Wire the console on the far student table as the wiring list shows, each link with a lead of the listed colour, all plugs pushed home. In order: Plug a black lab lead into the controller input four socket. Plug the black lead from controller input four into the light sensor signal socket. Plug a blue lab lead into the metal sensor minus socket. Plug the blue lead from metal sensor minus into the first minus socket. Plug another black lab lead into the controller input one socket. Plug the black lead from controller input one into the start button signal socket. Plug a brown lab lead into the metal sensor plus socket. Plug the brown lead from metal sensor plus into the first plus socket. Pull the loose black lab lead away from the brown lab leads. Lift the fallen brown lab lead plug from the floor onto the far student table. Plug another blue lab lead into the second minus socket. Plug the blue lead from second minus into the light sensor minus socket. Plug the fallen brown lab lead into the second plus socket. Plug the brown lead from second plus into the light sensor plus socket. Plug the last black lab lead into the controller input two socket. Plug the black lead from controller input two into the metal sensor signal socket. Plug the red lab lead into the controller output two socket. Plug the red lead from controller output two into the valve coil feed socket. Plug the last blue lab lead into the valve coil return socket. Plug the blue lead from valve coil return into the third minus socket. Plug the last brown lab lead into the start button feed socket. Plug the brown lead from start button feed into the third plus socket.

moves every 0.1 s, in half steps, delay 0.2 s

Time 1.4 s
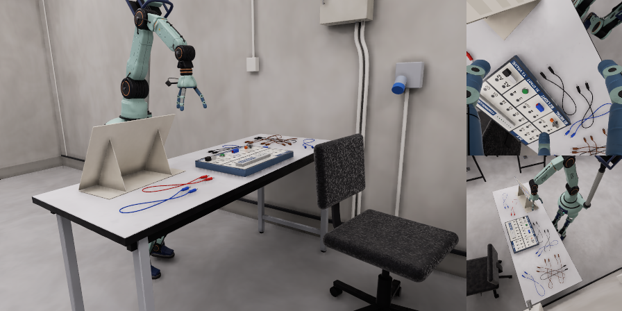C514 R445539664501600500525500597142t500418647i571541647m429541647e391431714

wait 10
B501501495
B503504484
B506509468
B509513453
B512516441
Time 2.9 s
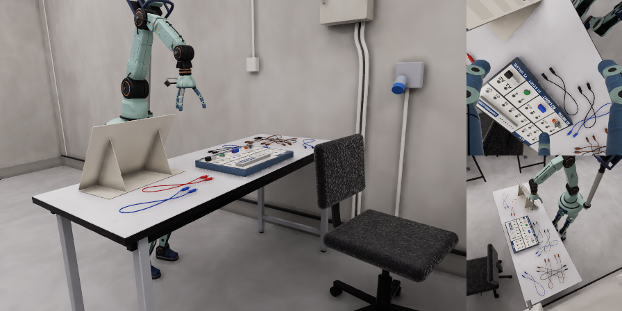C514 R443539662501600500528500596142t500418647i571541647m429541647e391431714

B513518434
B513518431
B513517432
B513516436
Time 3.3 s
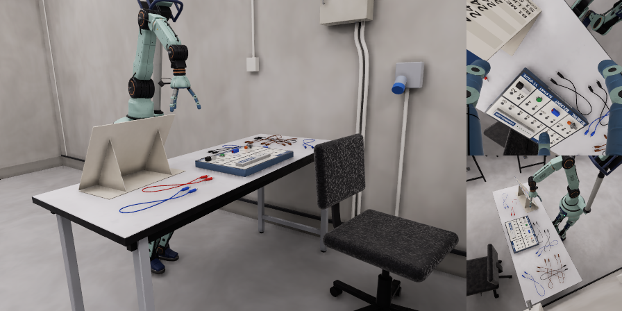C514 R437539655501600500545500589142t500418647i571541647m429541647e394431716

B511514445
B508511459
B505507474
B502503489
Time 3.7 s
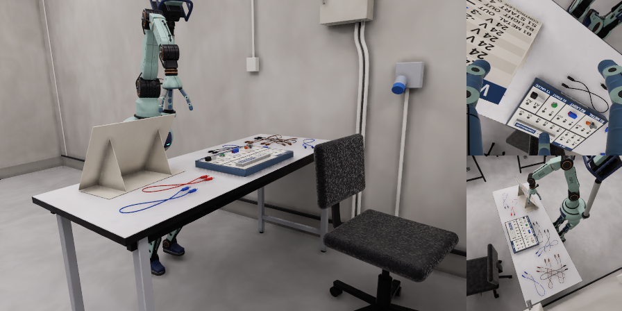C514 R429539649501600500559500581142t500418647i571541647m429541647e398431716

hold
hold
R532524530501500514500t500512500i490494500m510494500 B500500499
R567548562502500530500
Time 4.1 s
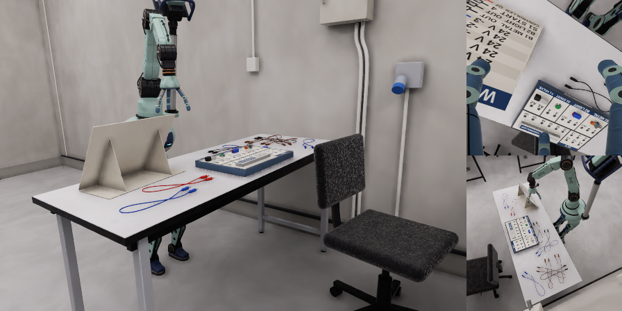C514 R427539647501600499563500578142t500418647i571541647m429541647e399431716

R583558578496500538500t500511500i491495500m509495500
R582558579488498536500t500507499i491495499m509495499
R582560581481494533500t500506500i491495500m509495500
R580562580475492530500t500505500i491495500m509495500
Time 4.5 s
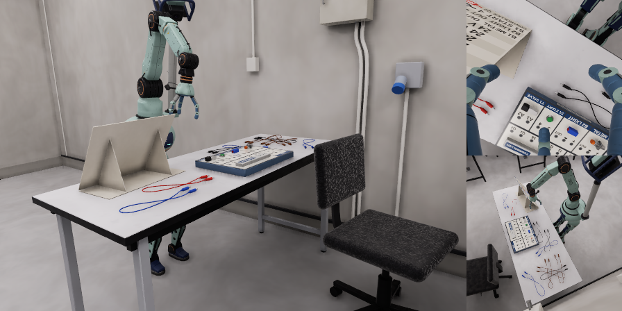C514 R440549660479598498561515578123t500431647i560535647m440535647e407434714

R582564581467490523500t500506500i490494500m510494500
R576568578463488519500t500507500i490494500m510494500
R563584569459488514500t500508500i490494500m510494500
R549600553456492511500t500508500i490494500m510494500
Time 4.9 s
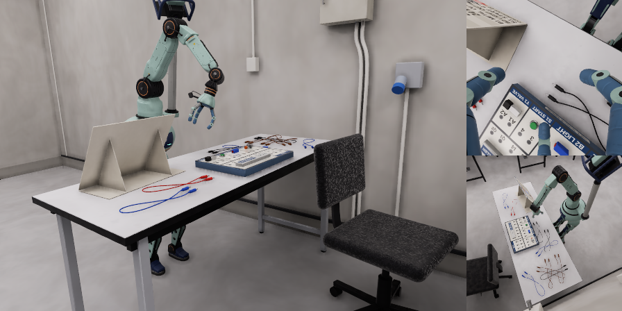C514 R457562677459588476550544575101t500438647i549528647m451528647e426442717

R526612527456496506500t500508500i490494500m510494500
R506614505460500504500t500508500i490494500m510494500
R494596495475500500500t500508500i489494500m511494500
R491574491490500497500t500511500i489494500m511494500
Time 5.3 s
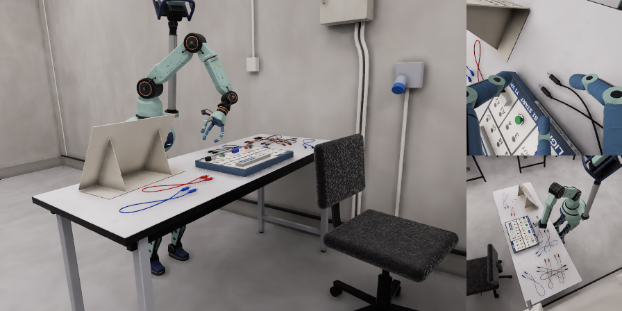C514 R466581685454573450542567561079t500447647i539522647m461522647e450461724

R492540494497500496500t500512500i489494500m511494500
Rt500512500i489494500m511494500
Rt500512500i489493500m511494500
Rt500513500i495497500m505497500
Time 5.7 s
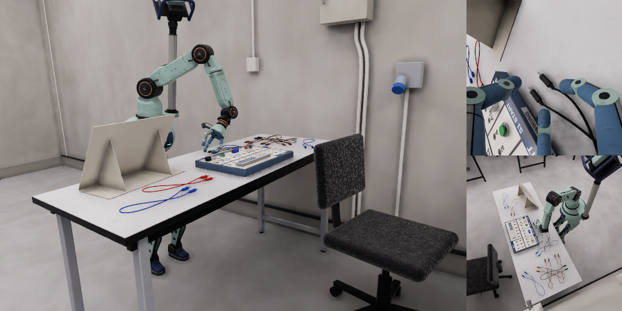C514 R464597684454567442542574552049t500461647i525515647m475515647e460475724

Rt500513500i494497500m506497500
Rt500513500
Rt500504498i492495497m508495497
Rt500512494i482489490m519489490
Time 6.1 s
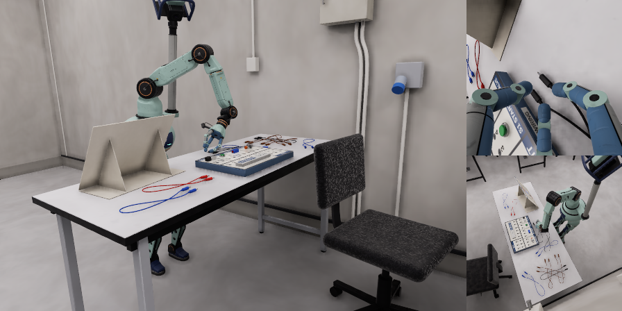C514 R464597684454567442542574552026t500476647i517510647m483510647e460475724

R497510489t500502500i501500500m500500499
R488534467i505503502m495503502
R482550457
R485544469502500501500t500499501
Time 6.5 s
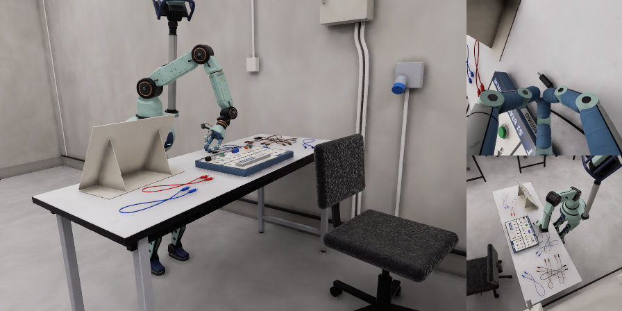C514 R464599682454567442542574552007t500485645i509504644m492504643e460476723

R492532489
R498524499
R497520501
R496516498i501505502m498506502
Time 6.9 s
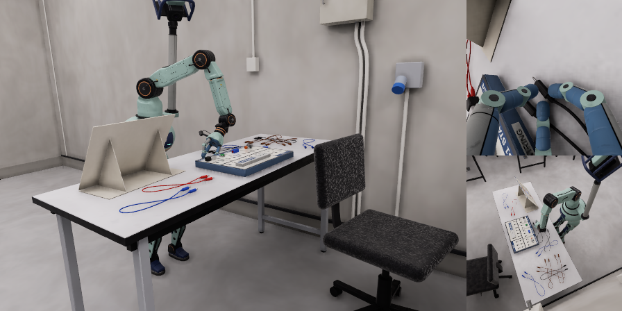C514 R462607677454567442542574553016t500482647i514505645m486505645e462483718

Ri502507503m497507503
Ri502511504m498511504
Ri502512504m498513504
R496510495i502514505m498514505
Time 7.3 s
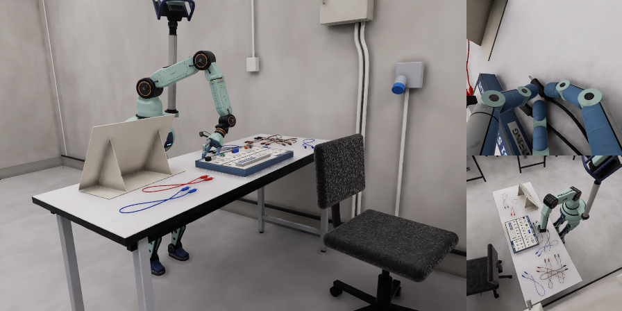C514 R462608677454567442542574553015t500482647i514501644m486500644e462484718

R496504495i503515505m497515505
R496502495i504513505m497516505
R496504495i504514504m496515504
Ri504515504m496515504
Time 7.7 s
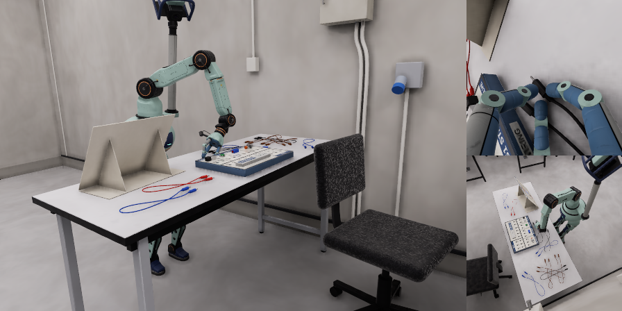C514 R462607677454567442542574553015t500482647i514504646m486504646e462483718

Rm496515503
Ri504515503m496515503
Rm495515503
Ri504515503m495515503
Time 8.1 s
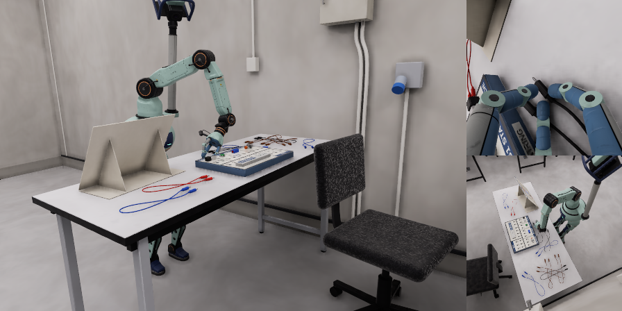C514 R461606677454567442542574553016t500482647i514507646m486506646e462483718

R498510499m495516503
R498504499i505515503
R500500500
hold
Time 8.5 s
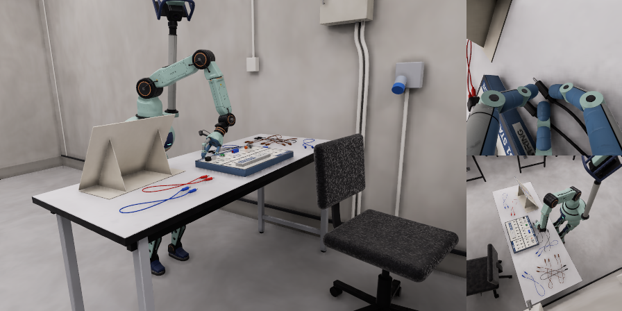C514 R461606676454567442542574552017t500482647i514508646m486508646e462482718

Rm495513503
R501506503500500500500m495512503
Ri505510502m495511503
hold
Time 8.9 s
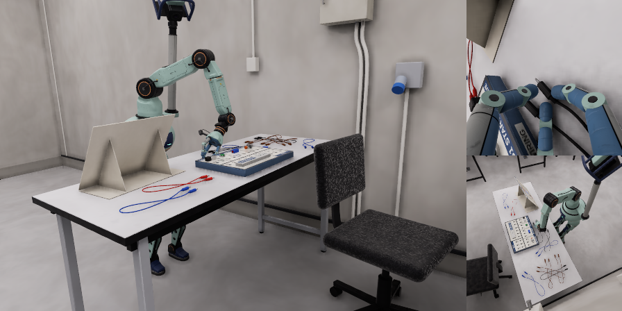C514 R461605676454567442542574552020t500482647i514511647m486511647e461482717

R505496507i506509503m495510503
R513468518i506508503m494509503
R520446526i504506502
R519442524i499495499m501495499
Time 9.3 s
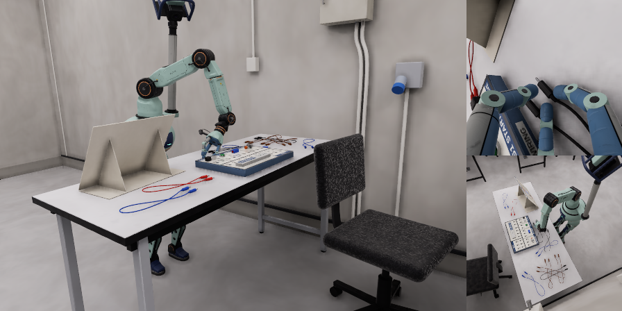C514 R461605677454567442542574552023t500482647i516514647m485513648e461481718

R514456516i496491498m504490498
R507478508i496491497m505490497
Ri497494498m503494498
hold
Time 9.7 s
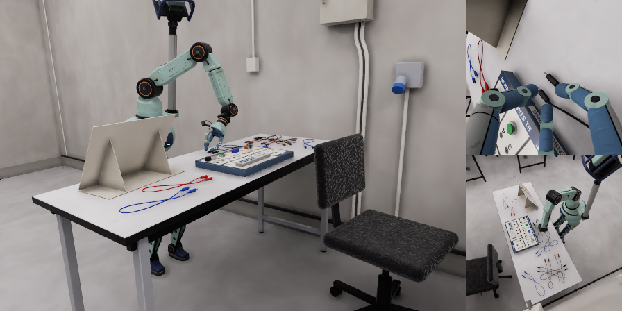C514 R465593682454567442542574553025t500482647i517513648m483513648e458473722

hold
R488528493
R478552486499498502500
R481552485
R491538491
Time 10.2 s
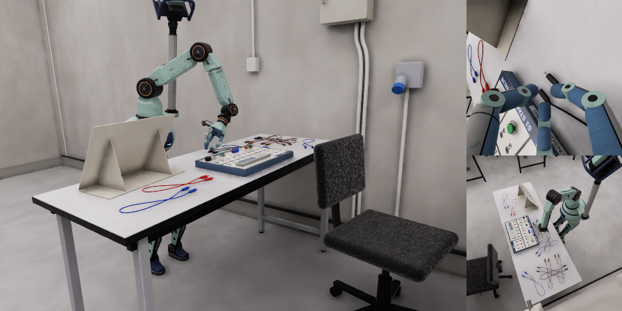C514 R464595681454567442542574553020t500482647i515509647m485509647e459474722

R495526497
R497520501
R500510500501498498500
hold
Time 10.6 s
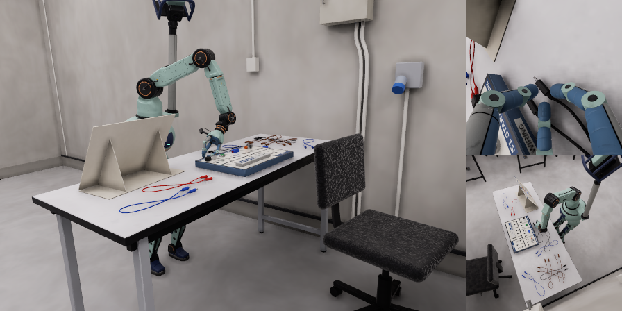C514 R462604679453566441541575552020t500482647i515509647m485509647e462481720

hold
hold
hold
hold
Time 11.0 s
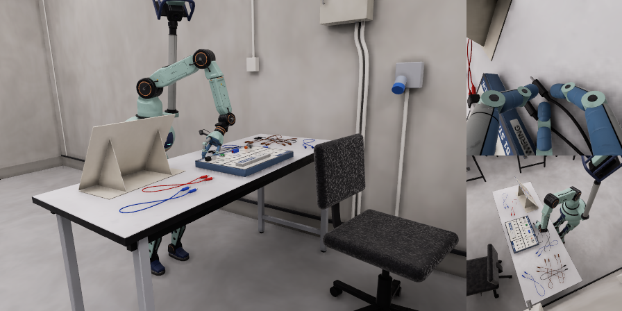C514 R462605679455567441541574553019t500482647i515509647m485509647e462482719

R500506500
R500510500
hold
hold
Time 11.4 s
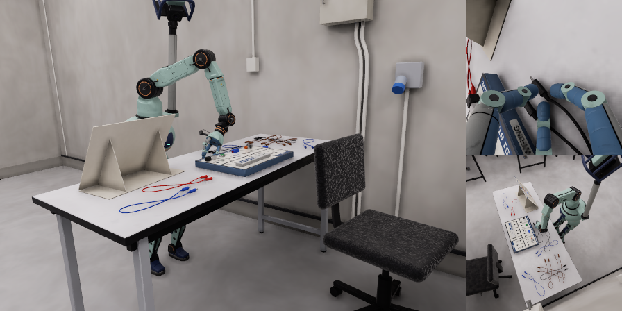C514 R462606679455567441541574553018t500482647i515508646m485507646e462482719

Ri499503501m500503501
Rm500504501
Ri490497499m510497499
Ri482492489m518492489
Ri484492490m516493490
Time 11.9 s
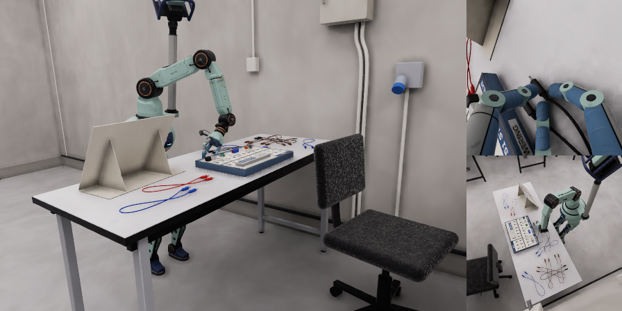C514 R462606679455567441541574553017t500482647i515506646m485506646e462482720

Ri488494491m512494491
Ri490499494m509499496
Ri490500495m509501497
Rm508501497
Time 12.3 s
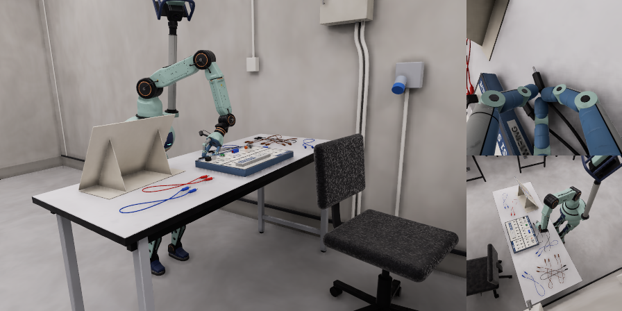C514 R462607679455567441541574553005t500482647i507500642m493499641e462483719

hold
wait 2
R500496500
R500492500
R500484500
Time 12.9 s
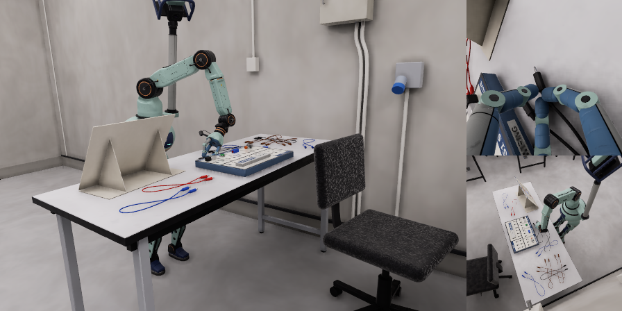C514 R462607679455567441541574553005t500483647i507501642m493500642e462483719

R500472500498502499500
R505454496493510492500
R509438491488518480500
R512432490482528470500
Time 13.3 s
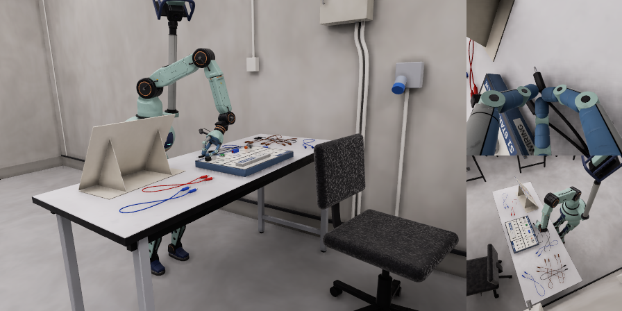C514 R462603679454567441541574552005t500483647i507501642m493500642e461480720

R509436491478534464500
R510436489478538461500
R511438488478538461500
R515440485476538460500
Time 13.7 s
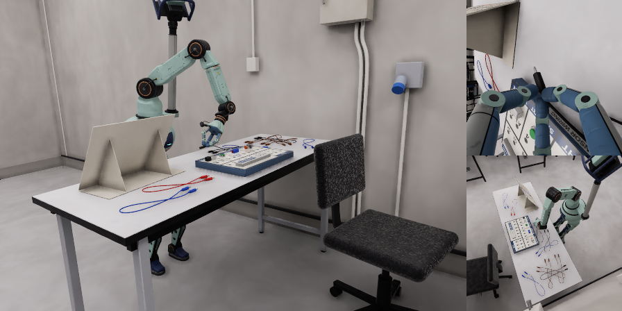C514 R464589677457569441565569533005t500483647i507501642m493501642e455468720

R516444483477540458500
R521450477478540459500
R527458474480538460500
R533466468480538460500
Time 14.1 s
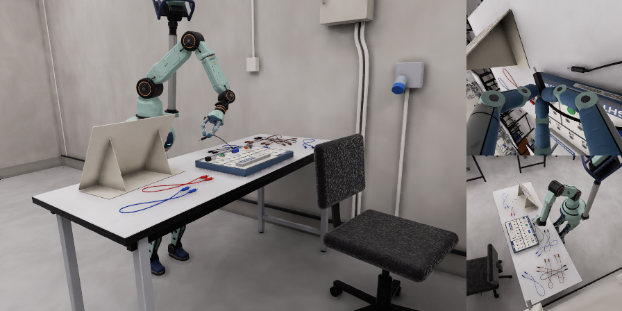C514 R467576674462571441588548500005t500483647i507501642m493501642e447458721

R535472464478540459500
R538480461480542460500
R541488461480540460500
R543494457480540460500
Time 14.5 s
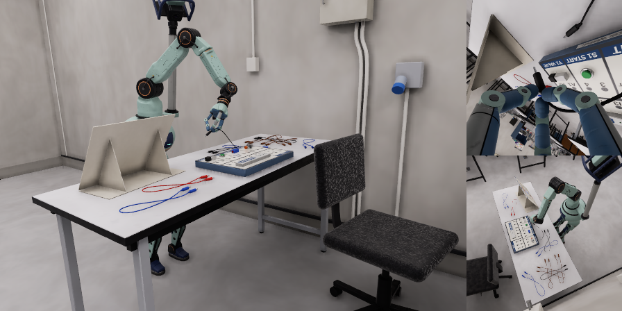C514 R473568667466573441593517467005t500483647i507501642m493501642e443454720

R545498458480542460500
R545500458482540461500
R543500457483540459500
R544500455483540459500
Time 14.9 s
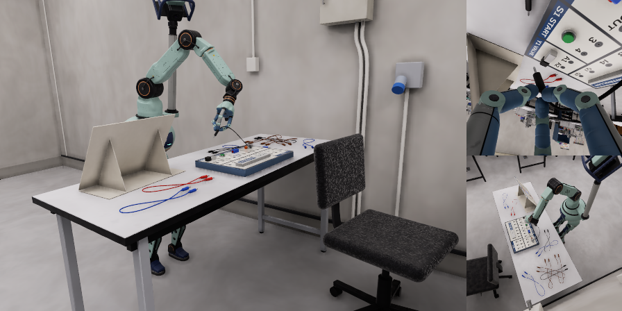C514 R482566658469574440578484439005t500483647i507501642m493501642e445458716

R543500457483540459500
R543500457483540459500
R543502457481542458500
R543506457483540459500
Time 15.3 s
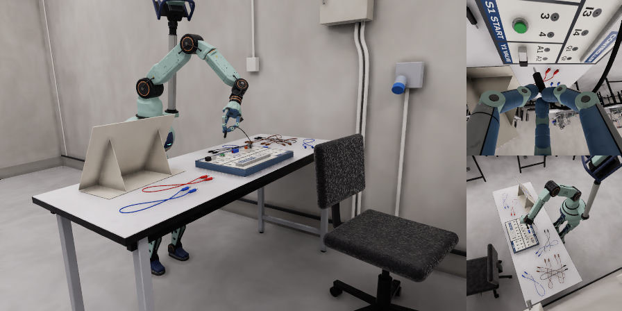C514 R492566649472575440547456423005t500483647i507501642m493501642e448464712

R544510455483540459500
R543518457485540460500
R540530462486538461500
R527552474490528472500
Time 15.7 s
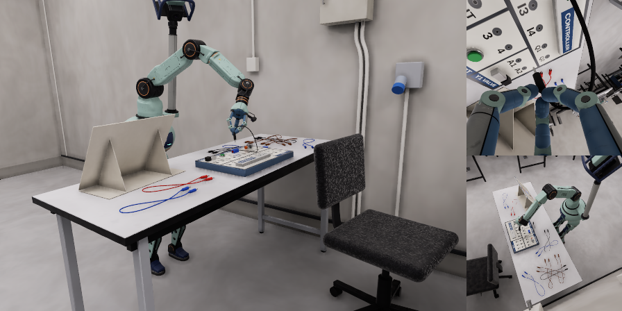C514 R501567639476575439505438422005t500483647i507501642m493501642e452472708

R516570483494514486500
R506568492
R501552498498500499500
R499528502
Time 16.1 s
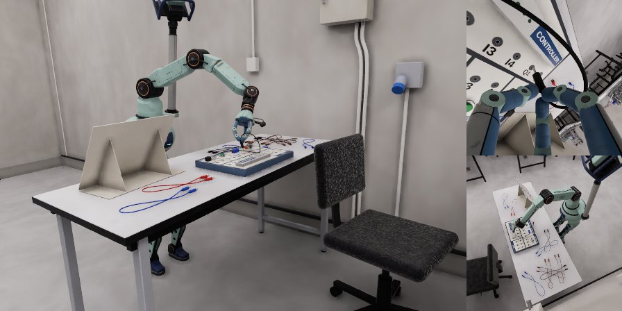C514 R508578632478575438476434429005t500483647i507501642m493501642e457484704

hold
R499502502
hold
R500500500502500501500
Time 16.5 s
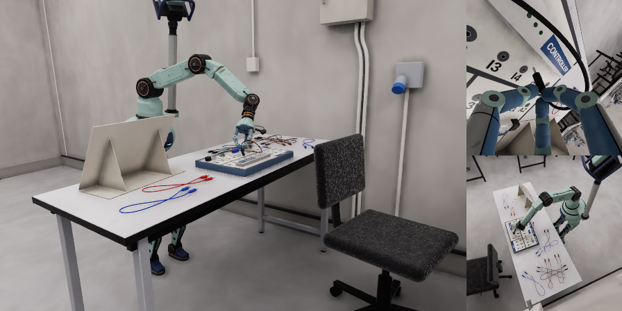C514 R508585632478575438475434429005t500483647i507501642m493501642e458489703

R503500499506500505500
R503502499510500512500
R503502499510500515500
R503502499510500516500
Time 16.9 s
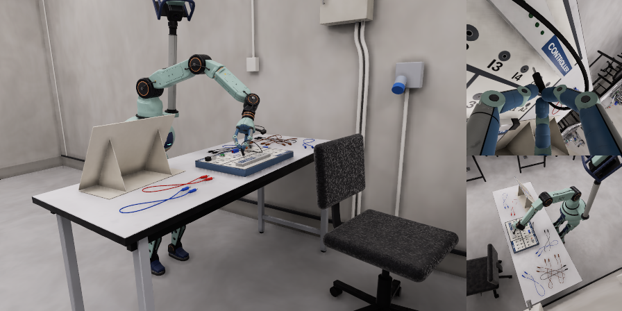C514 R508585632477576439477435428005t500483647i507501642m493501642e458490703

R503502499510500516500
R504502500510500515500
R505502498510500515500
R504502497510500515500
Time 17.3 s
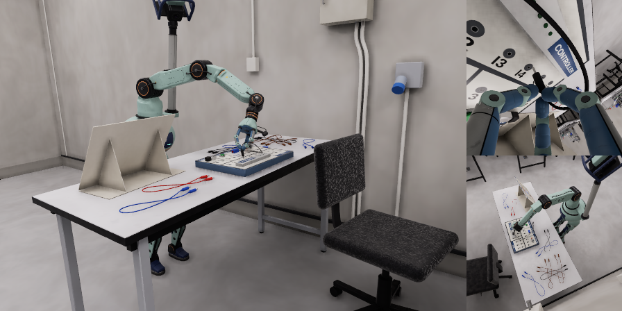C514 R508586633468577445484439423005t500483647i507501642m493501642e460497702

R503504499506500510500
R500506500
R500508500
R500508500
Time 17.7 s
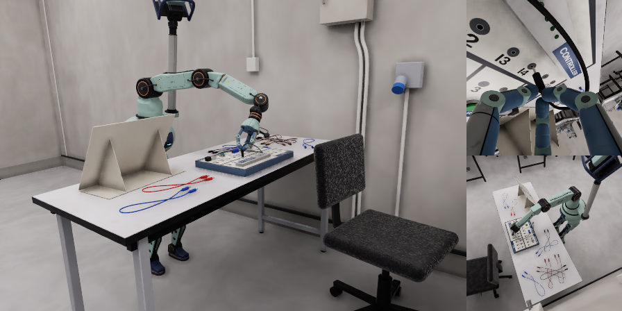C514 R509586632460578451490443418005t500483647i507501642m493501642e462508701

R500506500
R500506500
R500506500
hold
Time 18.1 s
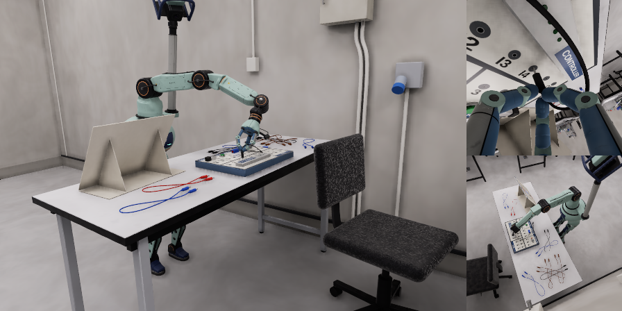C514 R509587632460577451490443419006t500483647i507501642m493501642e462509701

hold
hold
hold
hold
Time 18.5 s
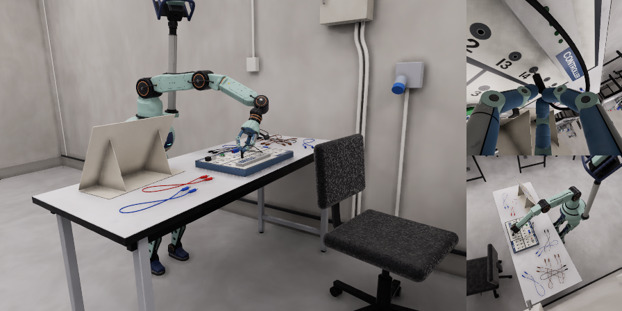C514 R509588632460577451490443419006t500483647i507501642m493502643e462509701

R501504503
R501510503
R501514503
R500516500
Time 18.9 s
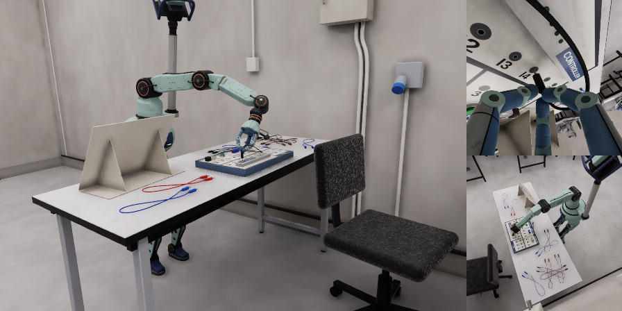C514 R509588633460577451490443419006t500483647i507501642m493502643e462509701

R500516500
R499518502
R499520502i491496494
R498522499m510497495
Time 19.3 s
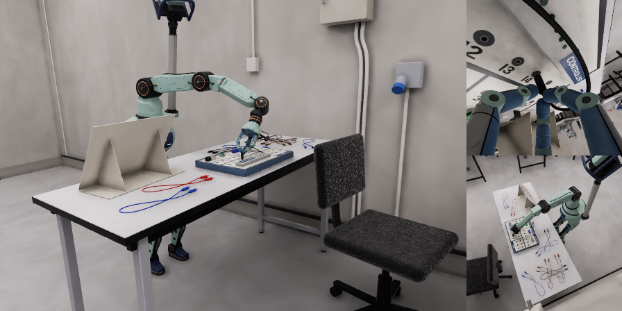C514 R509590633460577450490443419006t500483647i507503642m492503643e462511701

R498520499i493492495m511498495
R496520498
hold
hold
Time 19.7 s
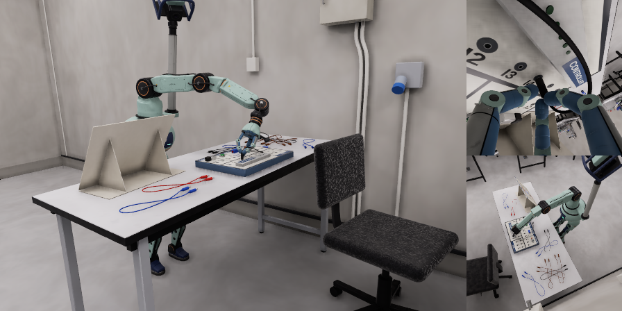C514 R510592634461577450490442419007t500483647i504506641m490502643e462513702

R496504498i513503506m494508504
R496496498i515504507m493509504
R496492498i516505507m492511504
R499488497i507503503m495505502
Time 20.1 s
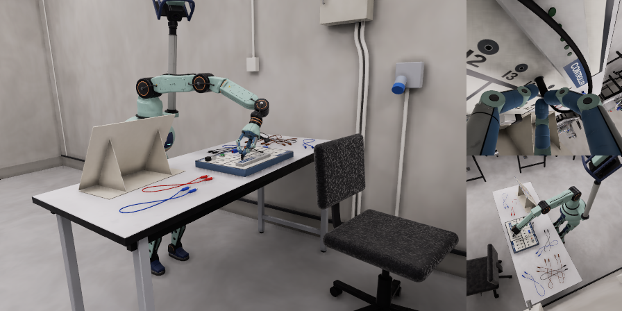C514 R510592634461577450490443419010t500483647i508506643m490504644e462513702

R500490500m499500500
R500492500i499500500m501498500
R500488504i498500499m502498499
R503480511i498500499
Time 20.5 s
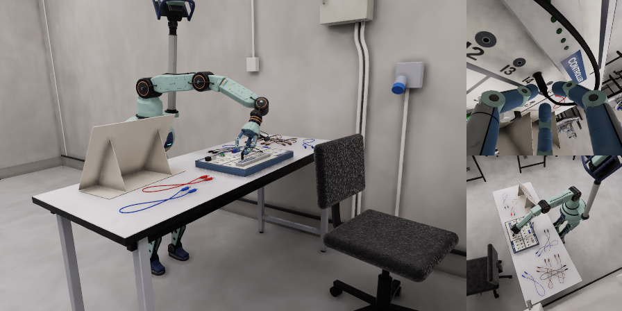C514 R509590633460577451490443419023t500482647i519509648m483511647e462511702

R508470520i498500499
R509460525i498500499
R506438519502492505500
R499422511503482511500
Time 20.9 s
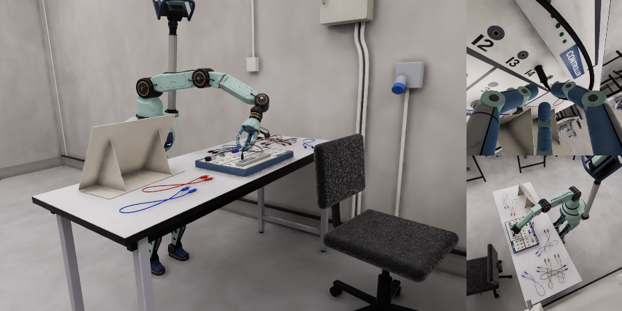C514 R510585636460577451490443419020t500482647i517509647m485509646e462507703

R488432514508470520500
R478450525512458529500
R472470533514452534500
R467480537513452536500
